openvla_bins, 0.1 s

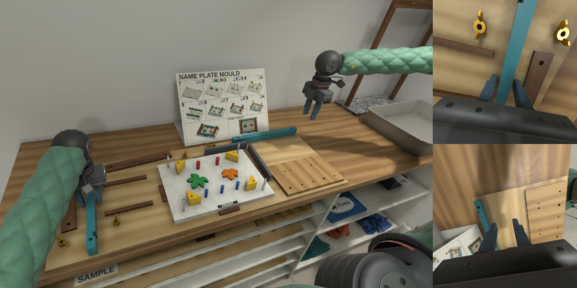R 378 -121 987, -9 79 60, 38 59 -72, 33. L -376 171 731, -9 79 61, -92 16 -35, 36. Camera 647, 9 -79 -60

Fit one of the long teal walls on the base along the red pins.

128 128 128 128 128 128 76 128 128 128 128 128 128 0
